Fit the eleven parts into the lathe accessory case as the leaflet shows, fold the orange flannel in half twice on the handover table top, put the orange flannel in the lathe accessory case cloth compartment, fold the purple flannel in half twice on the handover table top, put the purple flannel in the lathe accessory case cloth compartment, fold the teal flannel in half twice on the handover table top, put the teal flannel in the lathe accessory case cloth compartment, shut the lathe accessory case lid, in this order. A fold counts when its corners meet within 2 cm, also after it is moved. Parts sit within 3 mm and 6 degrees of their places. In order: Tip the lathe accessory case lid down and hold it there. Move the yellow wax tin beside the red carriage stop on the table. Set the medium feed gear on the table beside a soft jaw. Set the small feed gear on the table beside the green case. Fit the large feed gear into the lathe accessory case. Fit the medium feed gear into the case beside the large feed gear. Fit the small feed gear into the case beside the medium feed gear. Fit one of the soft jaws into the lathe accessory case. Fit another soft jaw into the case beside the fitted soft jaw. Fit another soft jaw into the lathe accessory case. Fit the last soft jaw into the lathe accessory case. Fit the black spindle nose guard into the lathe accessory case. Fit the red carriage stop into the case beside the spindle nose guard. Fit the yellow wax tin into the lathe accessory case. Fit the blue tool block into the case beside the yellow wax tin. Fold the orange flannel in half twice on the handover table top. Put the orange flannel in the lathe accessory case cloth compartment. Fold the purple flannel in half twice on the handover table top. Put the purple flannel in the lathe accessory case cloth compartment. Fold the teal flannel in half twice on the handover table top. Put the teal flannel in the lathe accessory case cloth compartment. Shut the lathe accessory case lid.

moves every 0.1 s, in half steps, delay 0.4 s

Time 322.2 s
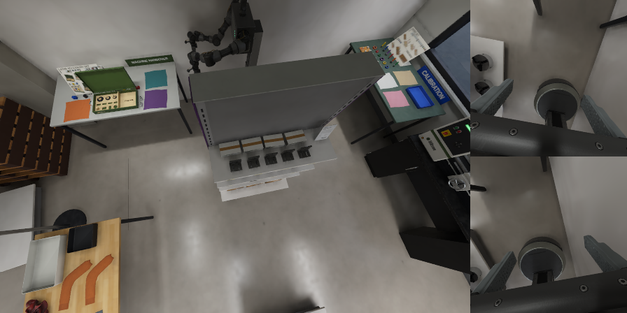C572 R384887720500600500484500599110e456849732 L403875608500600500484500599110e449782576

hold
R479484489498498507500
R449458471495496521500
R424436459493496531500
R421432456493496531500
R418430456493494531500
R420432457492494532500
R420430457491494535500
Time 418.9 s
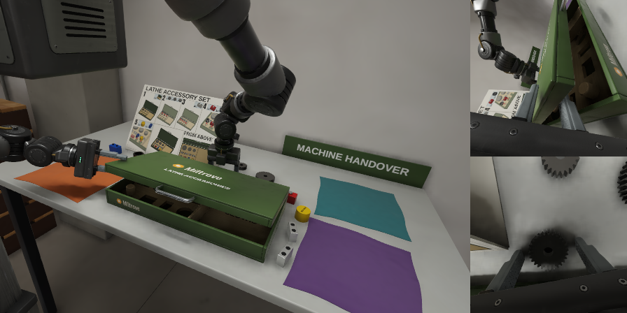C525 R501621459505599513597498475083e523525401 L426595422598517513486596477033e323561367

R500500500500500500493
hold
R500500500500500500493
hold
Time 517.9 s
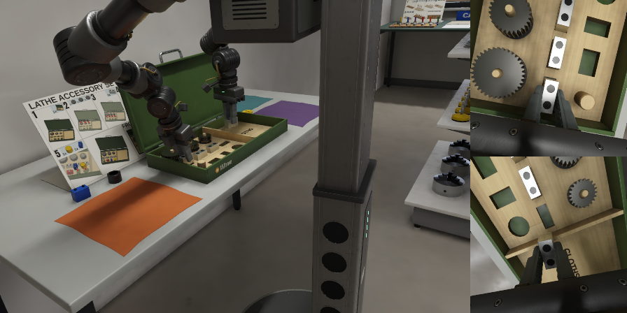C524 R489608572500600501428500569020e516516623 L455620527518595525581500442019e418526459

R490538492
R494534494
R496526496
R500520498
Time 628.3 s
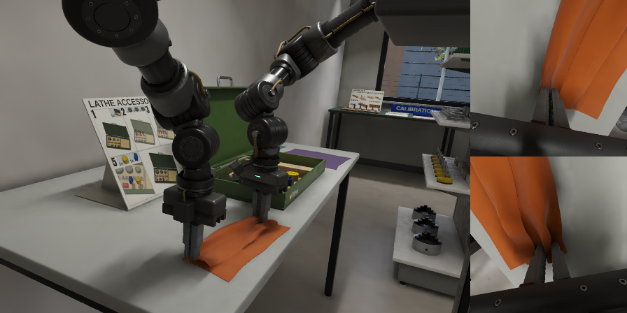C513 R525584451500600500424500565012e546484500 L489584402500600500589500455003e467476358

R502508500498500498495
R502508500500500498495
hold
hold
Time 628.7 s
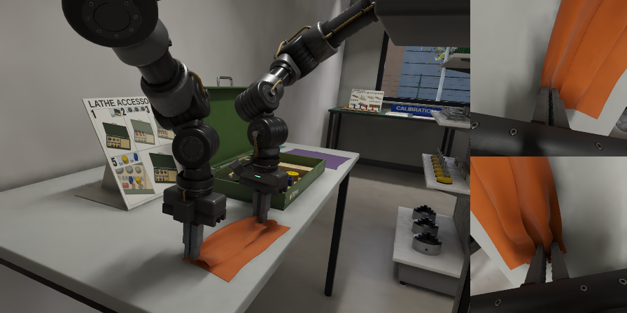C513 R525584451500600500424500565009e546484500 L489584402500600500589500455003e467476358

hold
hold
R502502500 L498502498
R502496500 L498496498
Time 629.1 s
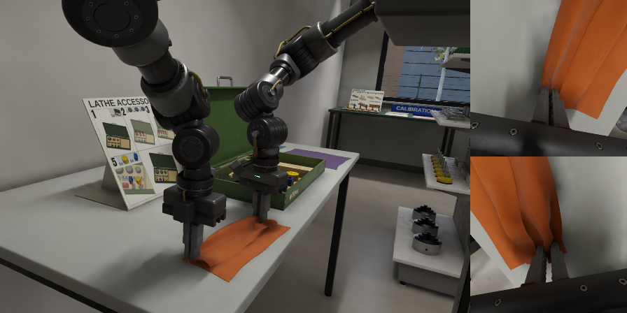C513 R525584451500600500424500565009e546484500 L489584402500600500589500455003e467476358

R500490502 L498490500
R500484500 L498484500
R503478496 L500474498500504500500e489476502
R505472493 L499464496500508500500
R506468491500502500500 L499460496500512500500
R506468489 L499460496500512500500
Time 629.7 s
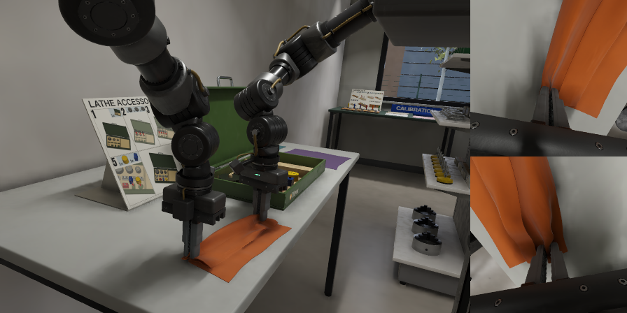C513 R525583451501600500424501565009e546484500 L489583402500600500589500455003e466476358

R504468488500502500500e486482502 L499460496500512500500
R504468490 L497460495500512500500
R506468491500502500500 L497460493498512500500
R506466489 L499460494498510500500
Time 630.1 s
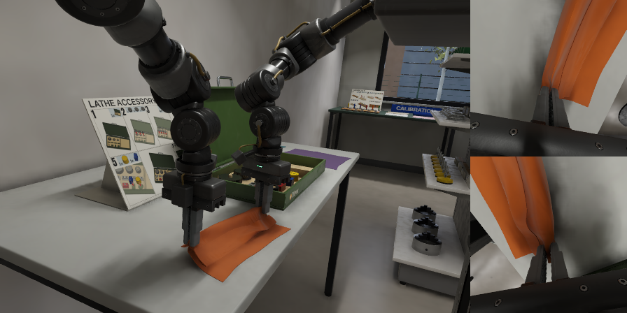C513 R526577449500600500424500566009e545481501 L489576401500600500586500450003e464471358

R506468489500502500500e481474495 L499460496500510500500
R506468491e473462494 L499462496500512500500
R506468491500502500500e473460494 L497460495500512500500
R506468489e475464492 L497460495500512500500
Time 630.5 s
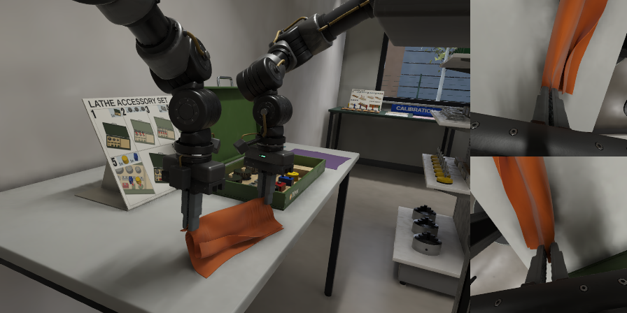C513 R527570447500600500425500566009e542478502 L488567400500600500582500443003e461465357

R506468489500502500500e473462490 L497460495500512500500
R506470491e477466490 L499462496498510500500
R503480494 L501476496498506500500
hold
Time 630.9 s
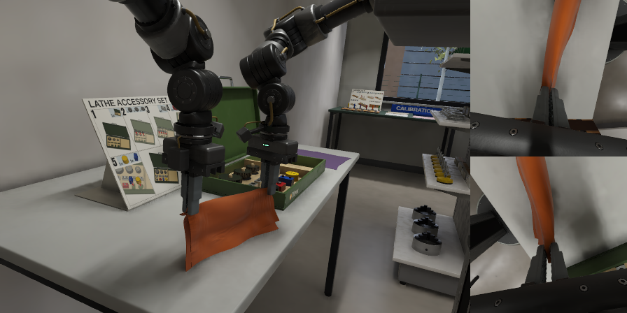C513 R528564445500600500426500567009e538471501 L488559399500600500577501437003e459459356

L500500500
hold
hold
hold
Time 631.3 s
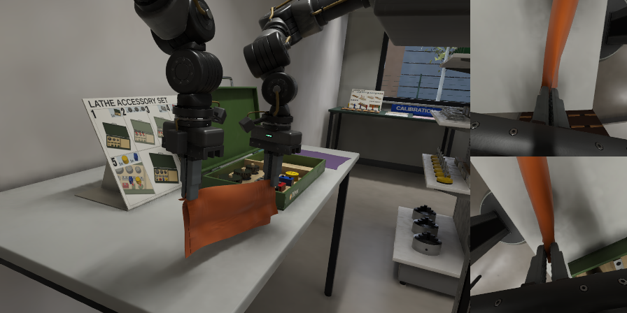C513 R529559443500600500426500568009e533465499 L487553398500600500574500432003e457453355

hold
L502500500
hold
hold
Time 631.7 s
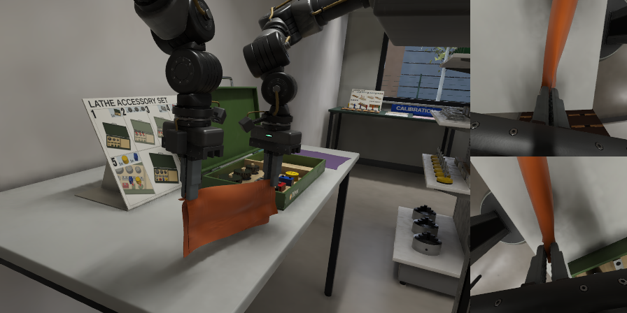C513 R529559444500600500426500568009e533465499 L487553399500600500573500432003e457453356

hold
hold
hold
hold
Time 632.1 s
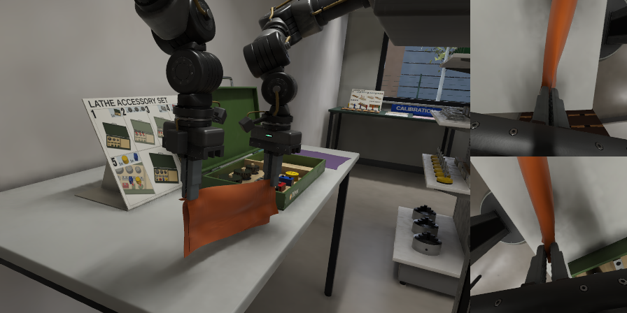C513 R529559444500600500426500568009e533465499 L487553399500600500574500432003e457453356

R500512500 L500510500
R500526500 L500520500
R500532502 L500526500
R498530502500502500500 L495526503502502500500
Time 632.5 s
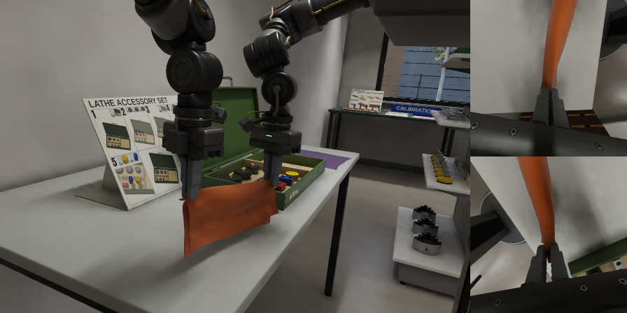C513 R529559444500600500426500568009e533465499 L487553399500600500573500432003e457453356

R493524505500504500500 L488526512502504500500
R486518510500506500500 L476524521500506500500
R482516513500506500500 L472522526500506500500e505502519
R481516515500506500500 L469522528500506500500
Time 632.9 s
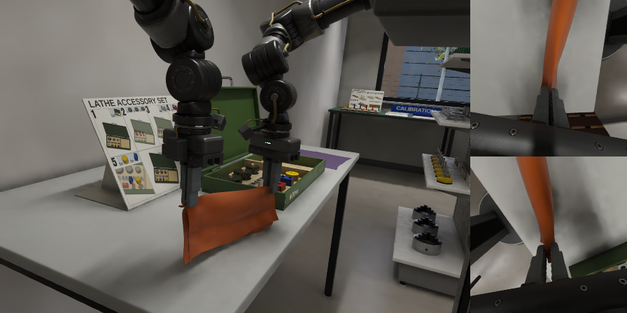C513 R529564444500600500426500568009e535468499 L487557399500600500573500432003e458455356

R481516515500506500500 L469520530500506500500
R482514513500508500500 L469522528500506500500
R482514511500508502500 L470522526502508500500
R482514513500506502500 L470522526502508500500
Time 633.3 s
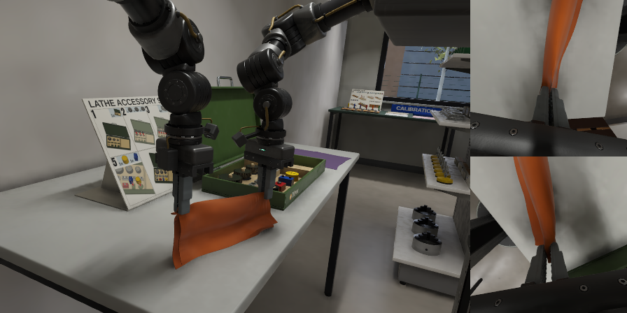C513 R526568446500600500429500570009e536470499 L482562403500600500571500429003e459458358

R481514515500506500500 L469520528500506500500
R481514515500506500500 L469520528500506502500
R482516513500506500500 L471522528500506502500
R482516513500506500500 L469522528500508500500
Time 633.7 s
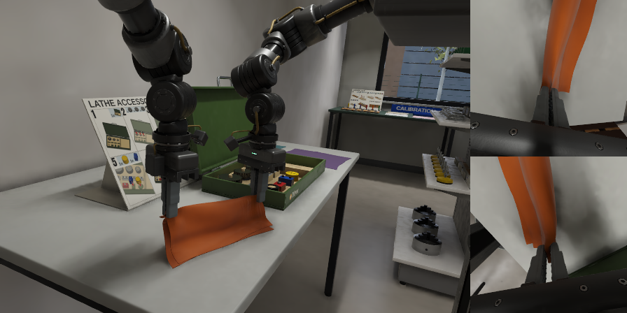C513 R522571448500600500433500574009e537472500 L476567408500600500567500426003e461460362

R482514511500508500500 L469522528500508500500
R480514513500508500500 L469522528500506500500
R480514513500506500500 L470522526500506500500
R482514513500506500500 L470522526502506500500
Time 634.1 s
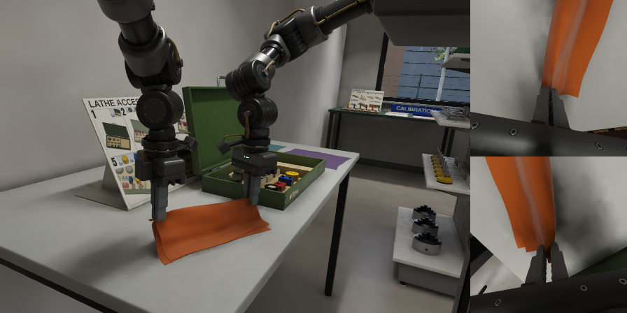C513 R518574451500600500436500577009e538473500 L470571414500600500564500423003e463462366

R482514513500506502500 L472522526502506502500
R484514512500506502500 L472520526500506502500
R488516510 L481518519
R495516507 L491516509
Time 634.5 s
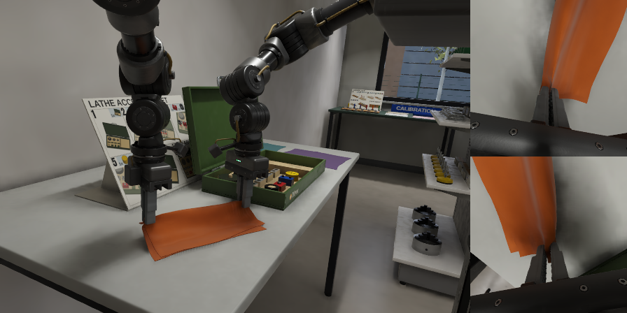C513 R514577454500600500439501580009e538474500 L463576420501600500560499420003e467465373

R497516506e495502491 L497516504
R497514504e495502491 L497516504
R495514503e497506491 L497516504
R498516502 L497516504
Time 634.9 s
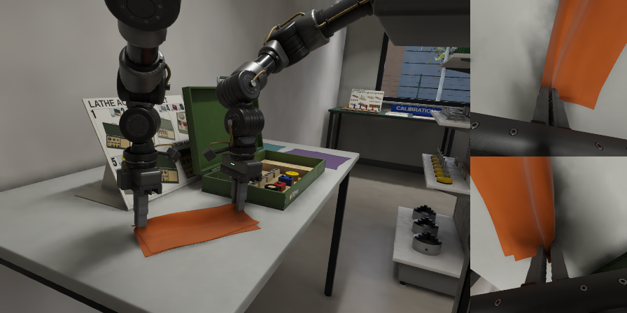C513 R511580456500600500442500582009e539475499 L459579424500600500558500418003e472469380

hold
R500508502
R500508502
L498502500
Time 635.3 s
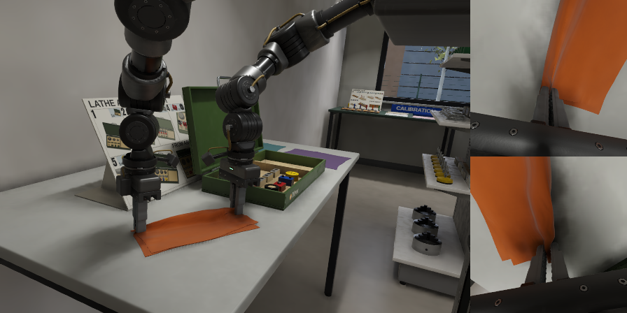C513 R510583457500600500442500582010e539476498 L458583425500600500558500419003e475472382

R500506502
R500500502 L498498500
R500496502502500500510 L500494500500500500512
R500496502502500500508 L498492500
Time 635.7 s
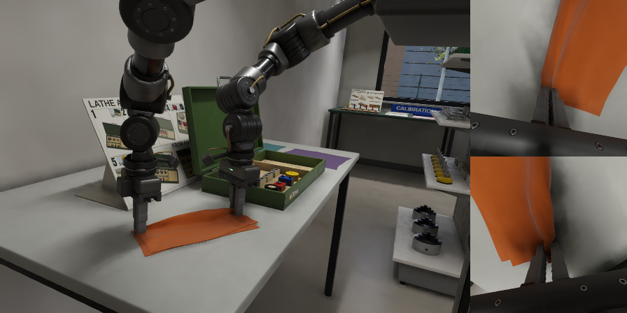C513 R510583457500600499442500582010e539477498 L458584425500600500558500418003e476473383

R500496500500500500526 L498494500500502500527
R500496500 L500494500
R500492500 L502494502
R500484500 L500484502
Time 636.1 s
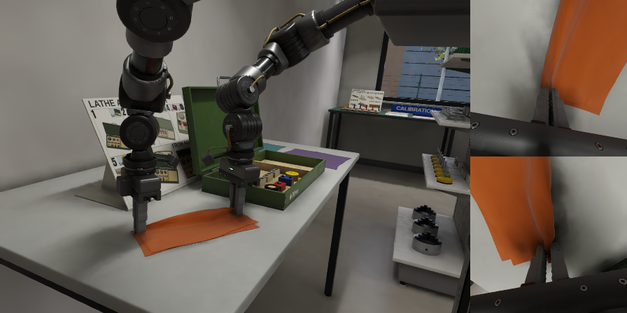C513 R510583457500600500442500581009e539476498 L458583425500600500558500419003e475472382

R500474500 L500474500
R502468500 L500468500
R502468498 L500470498
R501472496500494500500 L501472496
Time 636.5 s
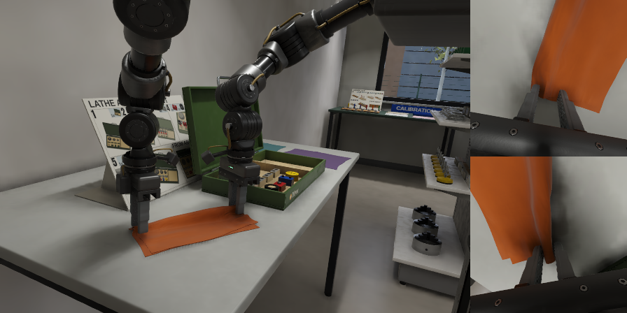C513 R510582457500600500442500582020e539476498 L458582425500600500557500418030e474471382

R503478492500488498500 L504476488500500500505e480474485
R504488488500476498500 L508486477500502500500
R504496485500466500503 L509494467500506500509
R507500483500462500500 L513500459500508498500
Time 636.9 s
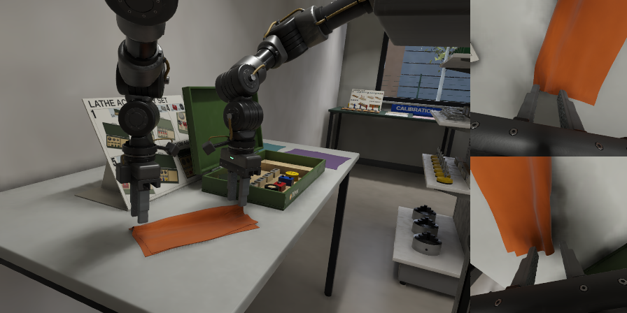C513 R510575457500600500442500581035e538473500 L458576425500600500557500418030e471467380

R509502481500460500500 L513502457500508498504
R507502481500460500500e484490483 L513504456500508500500
R507504481500460500500 L513504457500506500503
R507502483500460500500 L512506461500506500500
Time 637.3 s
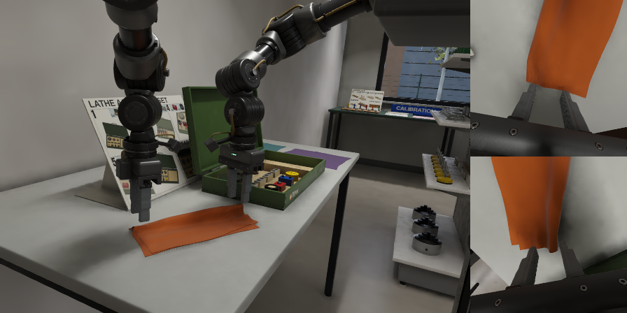C513 R511573455500600500428500569035e536470500 L459573420500600500555500417039e467463375

R507502481500460500500 L512508465500506500500
R505502483500460500503 L508514477
R507502483500460500500 L504518490
R509502483500462500500 L500522498
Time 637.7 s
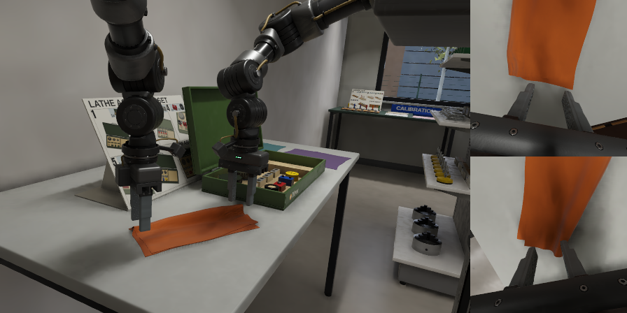C513 R513574451500600500411500546038e534469497 L462574411500600500551500414046e463462367

R509502481500462500504 L500520502
R509504481500460500500e487492482 L500514500
R507502481500460500500e485490479
R505502481500460500500 L500500500
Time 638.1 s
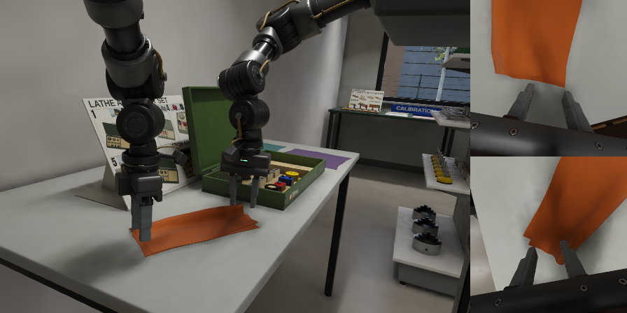C513 R514574447500600500402500519041e532468494 L463577407500600500549500413046e462464363

R505502483500462500500e494502487
R507502483500462500500e496502489
R509502483500460500503e500508490
R507502483500460500500e498506488
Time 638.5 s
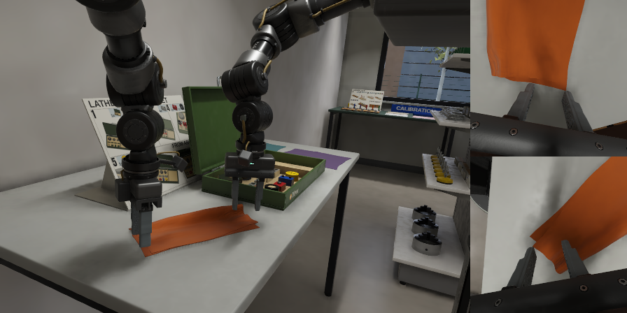C513 R516575444500600500400500491042e529467490 L463579407500600500549500413046e463466364

R507504483500462500500
R506506485500470500500
R504510488500478500500e503514492
R501518494500488500500e510524500
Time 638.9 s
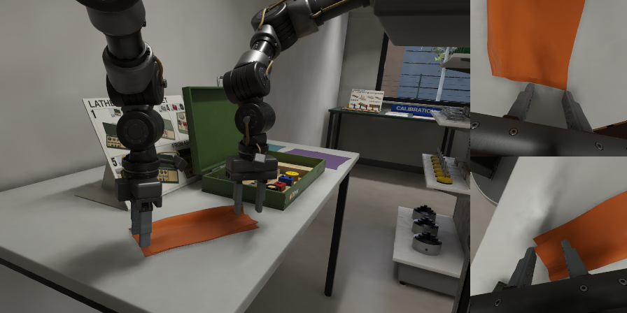C513 R517575440500600500407500463043e528467487 L463579407500600500549500413046e463466364

R502522500e514526502
R502514502e508516501
hold
hold
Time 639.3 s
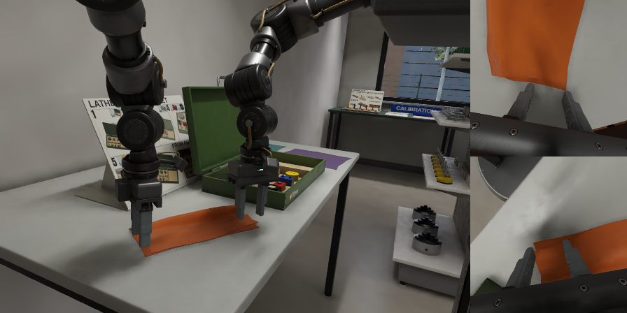C513 R518577437500600500416500446045e528469485 L463579407500600500549500413046e463466364

hold
R502508500500494500497 L500508500
R504516501500486500494 L502514500500496500500
R504520501500482500500 L504518501
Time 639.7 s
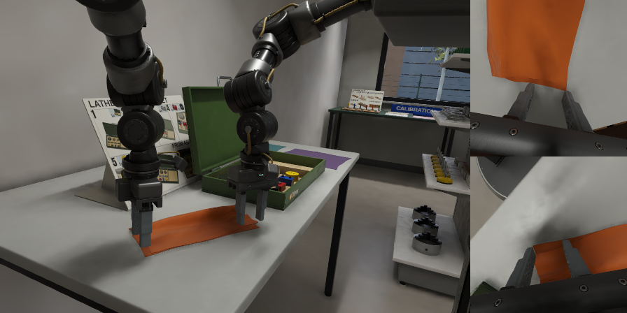C513 R518580437500600500416500445045e529472485 L463579407500600500549500413046e463466364

R504518501500484500500e510516502 L502518500500496500500
R504514501500490500500e514520504 L500516500
R504512501e513520506 L500512500500498500500
R500510500 L500510500
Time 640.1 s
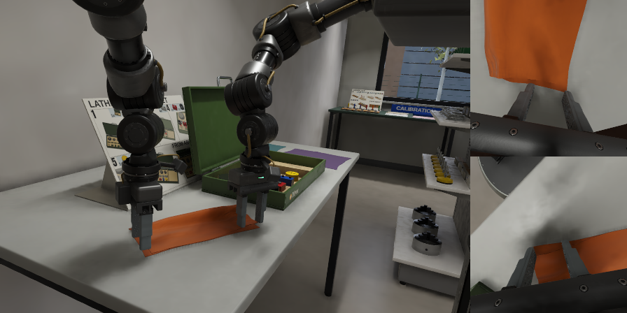C513 R518581437500600500420500440039e529473484 L463581407500600500550500414046e464467364

R500510500 L502510500
hold
L500506500
hold
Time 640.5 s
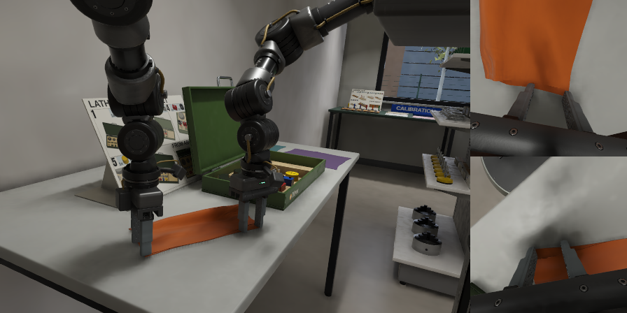C513 R519585438500600500424500435039e531476484 L463584408500600500552500414046e465469365

hold
R500506500500500500494 L500506500500500500494
hold
L500506500500500500494
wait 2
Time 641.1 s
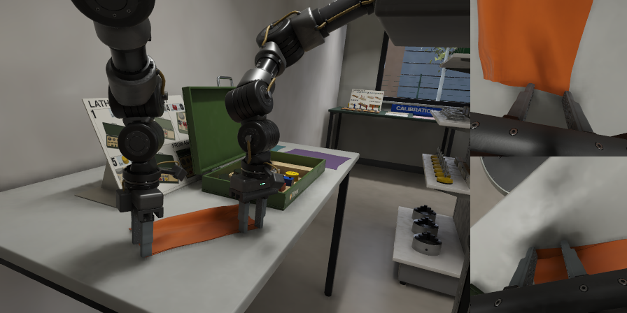C513 R519585438500600500424500435039e532477485 L463585408500600500552500414046e466470365

hold
R500506500498500498497 L500506500500500500495
hold
hold
hold
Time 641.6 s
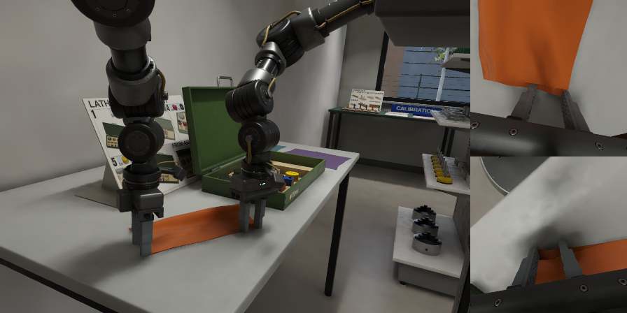C513 R519585438499600501424500435034e532477484 L464585408500600500552500414040e466470365

R500506500500500500495 L500506498500500500496
hold
hold
hold
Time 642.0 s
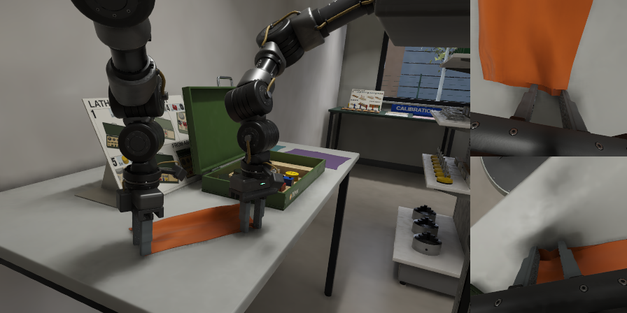C513 R519585437500600500424500435031e532477485 L464585408500600500552500415035e466470365

R502506502500500500496 L498506498500500500495
hold
hold
hold
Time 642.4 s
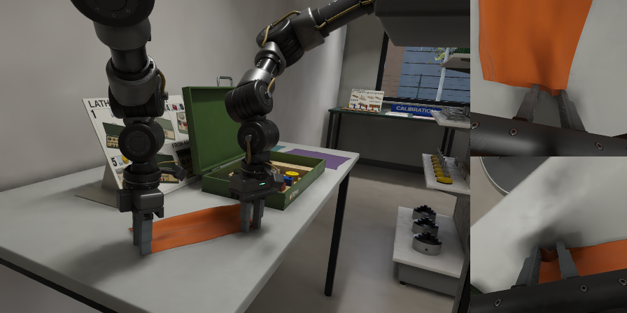C513 R519585437500600500424500435026e532477485 L464584408500600500552500415031e466470365

R500506502500500498496 L498506500498500500495
hold
hold
hold
R502506502500502500496 L498506498500500500495
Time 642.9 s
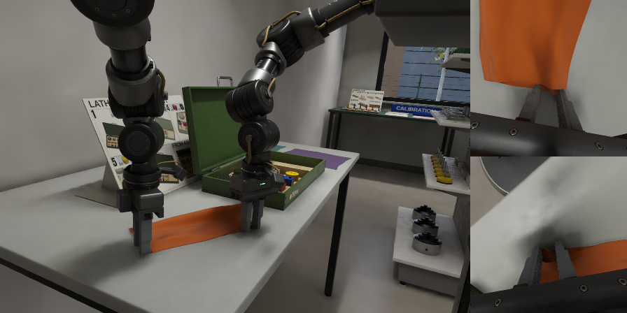C513 R519585437499600500424499435023e532477485 L464585408500600501552501415027e466470365

hold
hold
hold
R502506502500500498495 L498506498500500502495
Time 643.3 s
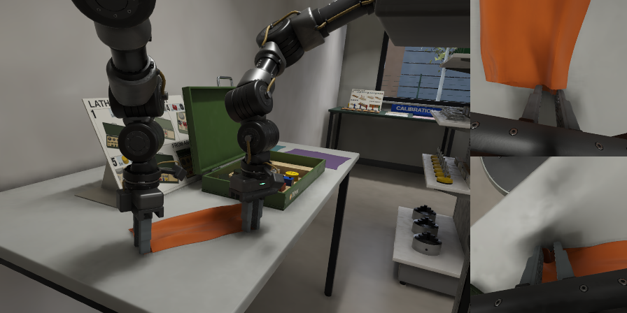C513 R519585437500600500424500435019e532477484 L464585408500600500552500415022e466470365

hold
hold
hold
R502506502500500500497 L498506498498500500497
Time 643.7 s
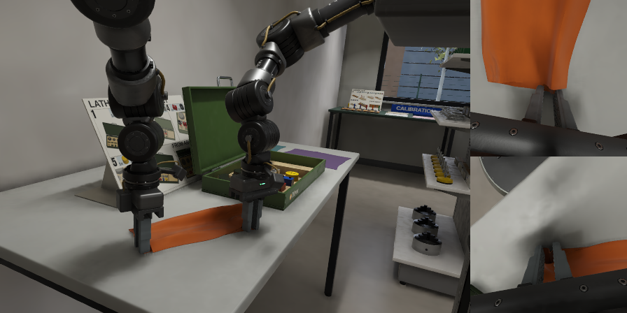C513 R519585437499600500423500436011e532477485 L464585408500600501552500415012e466470365

R502506502500500500506 L498506498498500500497
R502506502500500498500
hold
R502506502500500498497 L498506498500500500497
hold
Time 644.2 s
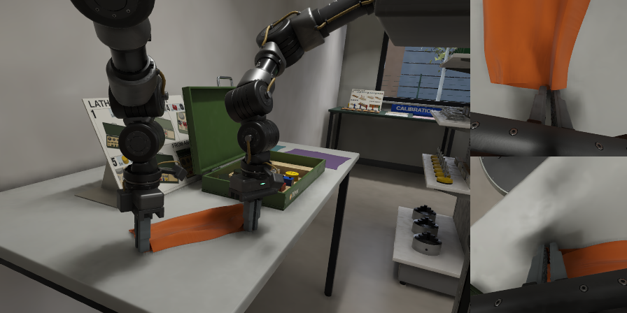C513 R519585437499600500424499436007e532477485 L464585408500600501552500415009e466470365

L498506498500500500504
hold
R504506503500500498504
hold
